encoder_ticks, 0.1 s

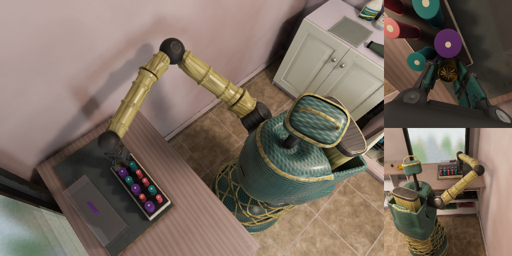R joints 127 37 57 98 118 79 -22, 760 -172 96, 0 0 -100, 95 -31 0, 36. Torso joints 413. Base. Camera 571 294 1212, -14 -45 -88, -97 25 3
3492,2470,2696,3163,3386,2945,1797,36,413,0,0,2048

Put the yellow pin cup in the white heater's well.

3492,2470,2696,3163,3386,2944,1796,46,413,0,0,2048
